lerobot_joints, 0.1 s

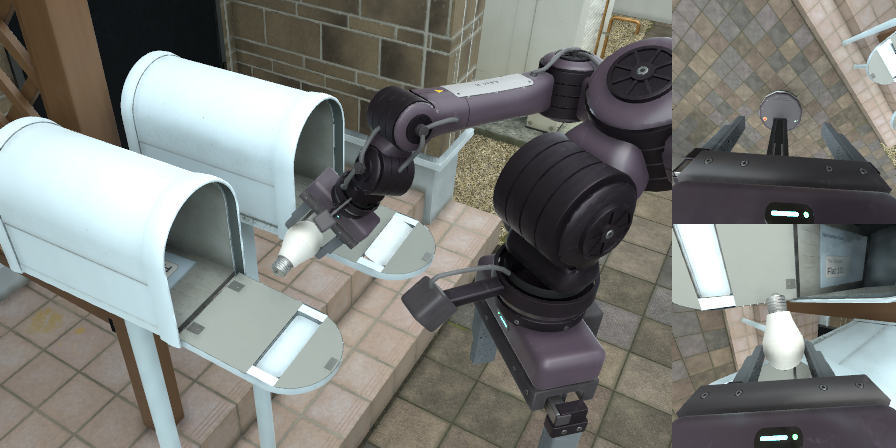R joints 37 82 -34 102 -71 -37 51, 518 -528 1138, 45 -40 -80, 59 -54 60, 57. L joints 147 5 -116 86 -77 57 165, 444 -4 1370, 0 0 -100, 0 -100 0, 110. Torso joints 892. Camera 656 299 1835, -17 -76 -63, -98 22 0
{"right_j1.pos": 36.5, "right_j2.pos": 81.6, "right_j3.pos": -34.1, "right_j4.pos": 102.2, "right_j5.pos": -71.1, "right_j6.pos": -37.0, "right_j7.pos": 50.8, "right_grip.pos": 52, "left_j1.pos": 146.6, "left_j2.pos": 5.1, "left_j3.pos": -115.6, "left_j4.pos": 86.4, "left_j5.pos": -77.3, "left_j6.pos": 57.1, "left_j7.pos": 164.6, "left_grip.pos": 100, "t1.pos": 891.9}

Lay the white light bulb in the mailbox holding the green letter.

{"right_j1.pos": 30.6, "right_j2.pos": 94.3, "right_j3.pos": -36.4, "right_j4.pos": 106.6, "right_j5.pos": -61.9, "right_j6.pos": -29.7, "right_j7.pos": 53.2, "right_grip.pos": 49, "left_j1.pos": 146.5, "left_j2.pos": 5.2, "left_j3.pos": -115.7, "left_j4.pos": 86.4, "left_j5.pos": -77.2, "left_j6.pos": 57.0, "left_j7.pos": 164.5, "left_grip.pos": 100, "t1.pos": 892.0}
